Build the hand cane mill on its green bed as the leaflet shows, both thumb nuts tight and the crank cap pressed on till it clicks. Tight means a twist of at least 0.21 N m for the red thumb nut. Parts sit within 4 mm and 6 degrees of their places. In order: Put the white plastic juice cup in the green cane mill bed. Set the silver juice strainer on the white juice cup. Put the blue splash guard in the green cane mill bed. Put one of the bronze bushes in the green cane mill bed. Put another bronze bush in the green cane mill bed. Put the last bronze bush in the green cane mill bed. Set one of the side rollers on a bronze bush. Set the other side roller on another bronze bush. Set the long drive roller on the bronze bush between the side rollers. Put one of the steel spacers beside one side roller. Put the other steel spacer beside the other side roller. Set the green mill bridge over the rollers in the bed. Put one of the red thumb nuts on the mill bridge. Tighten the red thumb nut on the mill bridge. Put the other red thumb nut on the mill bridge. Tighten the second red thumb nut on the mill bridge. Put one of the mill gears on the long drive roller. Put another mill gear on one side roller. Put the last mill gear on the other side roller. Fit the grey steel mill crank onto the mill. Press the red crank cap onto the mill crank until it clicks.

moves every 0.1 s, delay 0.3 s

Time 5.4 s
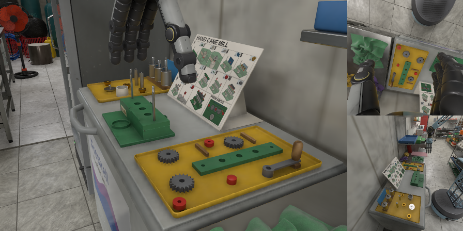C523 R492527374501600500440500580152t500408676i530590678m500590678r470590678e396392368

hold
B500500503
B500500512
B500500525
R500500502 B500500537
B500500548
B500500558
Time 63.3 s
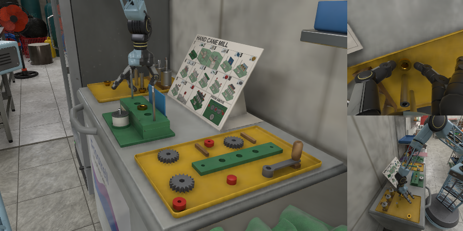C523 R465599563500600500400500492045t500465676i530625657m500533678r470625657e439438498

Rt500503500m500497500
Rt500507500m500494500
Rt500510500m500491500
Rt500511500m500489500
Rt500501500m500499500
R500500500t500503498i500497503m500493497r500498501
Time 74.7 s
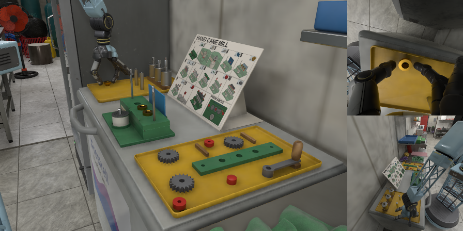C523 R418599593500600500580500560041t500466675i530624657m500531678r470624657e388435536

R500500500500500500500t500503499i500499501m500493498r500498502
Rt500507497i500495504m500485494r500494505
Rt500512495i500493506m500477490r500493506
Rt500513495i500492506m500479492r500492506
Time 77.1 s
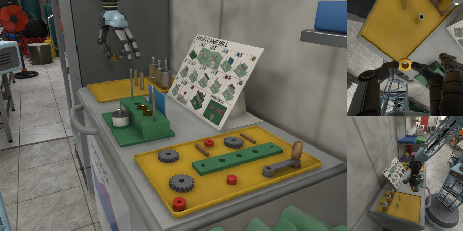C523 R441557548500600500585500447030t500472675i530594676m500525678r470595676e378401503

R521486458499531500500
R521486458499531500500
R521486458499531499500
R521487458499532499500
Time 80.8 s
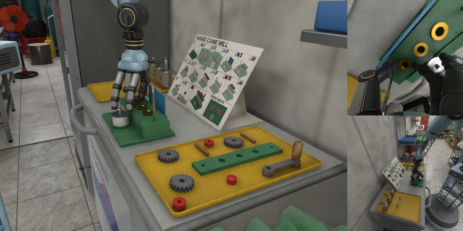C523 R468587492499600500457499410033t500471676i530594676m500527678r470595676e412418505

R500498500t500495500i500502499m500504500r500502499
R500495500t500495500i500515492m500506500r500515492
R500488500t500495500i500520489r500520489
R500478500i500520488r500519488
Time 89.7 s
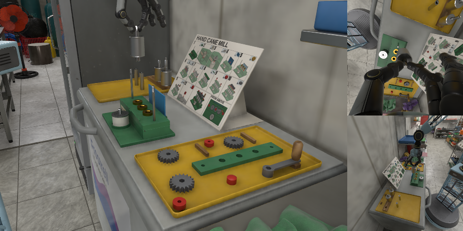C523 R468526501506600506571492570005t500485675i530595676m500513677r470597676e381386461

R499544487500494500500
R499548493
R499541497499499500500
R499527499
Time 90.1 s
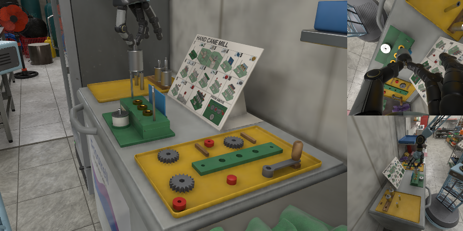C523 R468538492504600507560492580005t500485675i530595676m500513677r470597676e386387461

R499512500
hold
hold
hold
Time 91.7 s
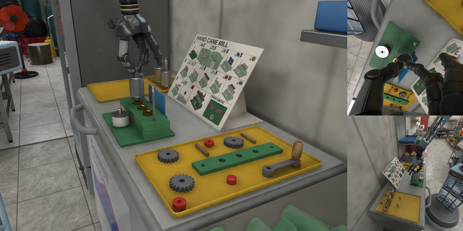C523 R468559492504600506558493581005t500485675i530595676m500513677r470597676e402395469

hold
R500497500
hold
R500498500
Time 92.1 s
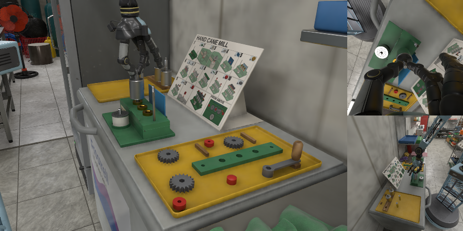C523 R468561492504600506558493581005t500484675i530595676m500513677r470597676e403395470

R500503500
R499507499
R500506499
hold
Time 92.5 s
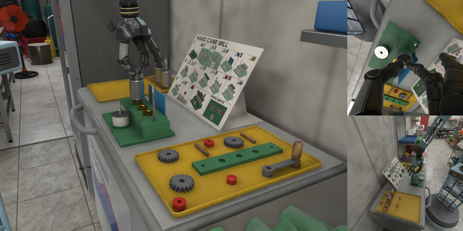C523 R468561492504600506558493581005t500484675i530595676m500513677r470597676e404396470

hold
hold
R500499500t500518493m500472485
Rt500506498m500490496
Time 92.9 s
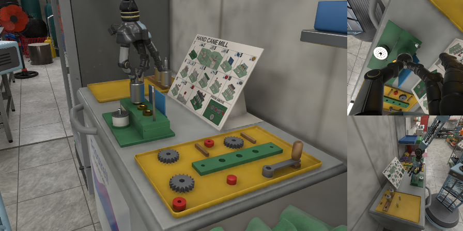C523 R468564491504600506558493581005t500484675i530595676m500513677r470597676e406397471

Rt500500499m500501500
Rt500500499
Rt500500499
Rt500500499m500500499
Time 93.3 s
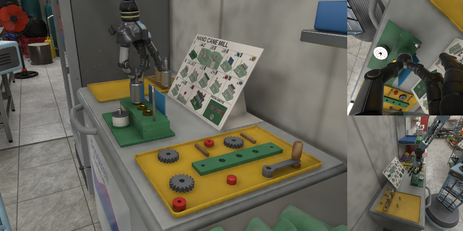C523 R468564491504600506558493581008t500483676i530595676m500514678r470597676e406397471

R500498500t500498500m500502500
R500496500t500494500i500510495m500507500r500509495
R499489500t500493500i500519489r500516490
R499482501t500495500i500520488r500516490
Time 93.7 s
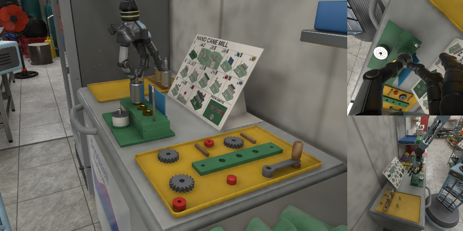C523 R468563491504600506558493581011t500481675i530595676m500516678r470597676e406397471

R500478506t500498500i500518488r500516489
R502479514i500511492r500512491
R505485532i500507494r500509493
R507491549i500504496r500506495
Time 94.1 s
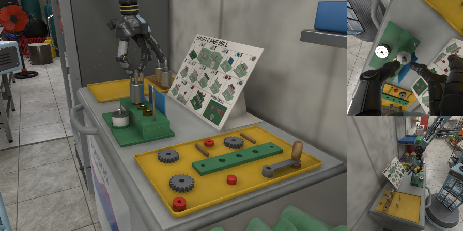C523 R468558492504600506558492581023t500475676i530614665m500522678r470612667e402395469

R508497560
R509500564500499500500
R509500565
R509500566i500501500
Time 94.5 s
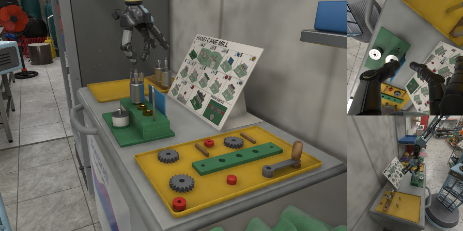C523 R471552511504600506559493581024t500475676i530624658m500522678r470624658e399395477

R509501566e503519535
R509501566e503520536
R509500566501499499500
R509500565
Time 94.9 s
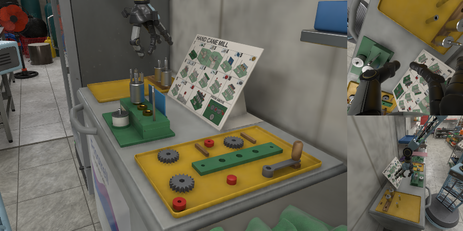C523 R475552538504600506558493581024t500475676i530625656m500522678r470624657e401403491

R509501565
R509501566
R509502565501499500500
R508503563
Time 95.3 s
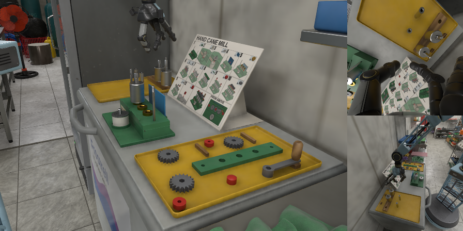C523 R479552566504600506557493582024t500475676i530625657m500522678r470624657e403413506

R508508552
R505514538
R503519520
R502520506
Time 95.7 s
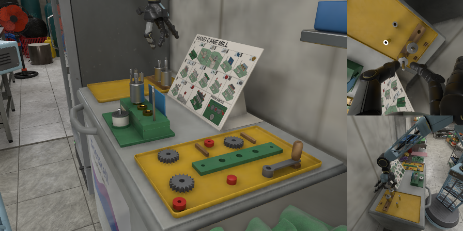C523 R483554592503600506557493582024t500475676i530625657m500522678r470624657e407427520

R501513500
hold
hold
hold
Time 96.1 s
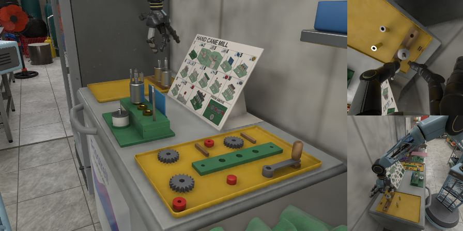C523 R484561597504600506557493582024t500475676i530625657m500522678r470624657e409434524

R500500499
hold
hold
hold
R501512499m500501500
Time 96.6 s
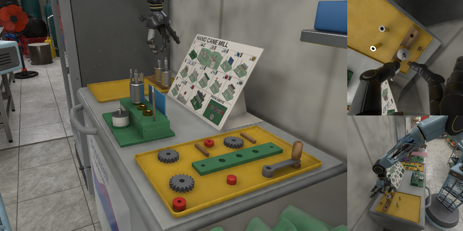C523 R484561597504600507557492582024t500475676i530625657m500522678r470624657e409433524

R502523499
R502527500
R501522500
R499517499
R500515500
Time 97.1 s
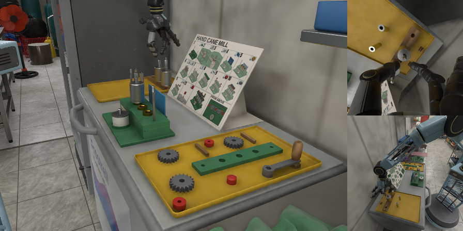C523 R484567597504600507557492582024t500475676i530625657m500523678r470624657e411437525

R500510500500500499500
hold
hold
hold
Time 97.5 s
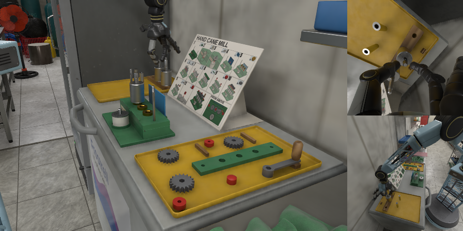C523 R484575597504600506557492582024t500475676i530625657m500523678r470624657e413440527

hold
R500500500500499500500t500501500m500499500
Rt500504500m500495500
R500500500500500500500
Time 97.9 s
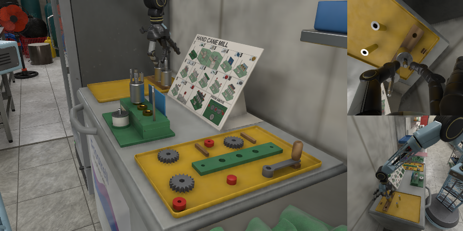C523 R484575597505600507556492582024t500475676i530625657m500523678r470624657e412440527

R500500500500501500500t500504500m500495500
Rt500504500m500495500
Rt500504500m500495500
Rt500504500m500495500
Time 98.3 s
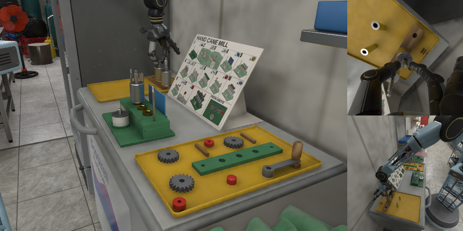C523 R484575597505600507556492582017t500478676i530625657m500519678r470624657e412440527

Rt500504500m500499500
Rt500501500m500498499
Rt500508496i500498502m500484493r500497503
R500498500t500517492i500494505m500470485r500493506
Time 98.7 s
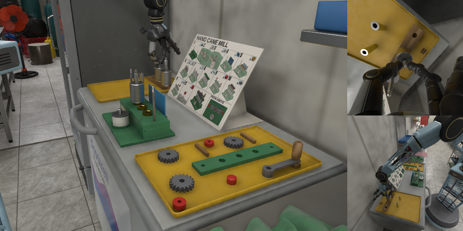C523 R484575597505600507556492582009t500483676i530625657m500515679r470624657e412440527

R500490500t500523488i500492507m500463478r500493506
R500479500i500492506m500464479r500492506
R500464500t500524488i500492506m500464479r500492506
R500452499i500492506r500492506
R500442498i500492505r500492505
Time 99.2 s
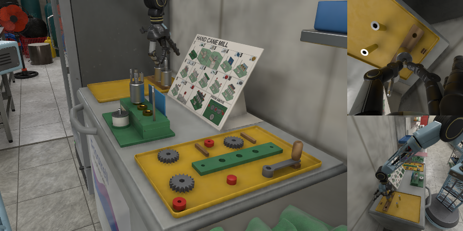C523 R484573597505600506556492582005t500484675i530619662m500512677r470618663e412438526

R499436495i500492505r500492505e486473485
R499437489e486472482
R499442483i500494504r500493504e488472480
R500454474
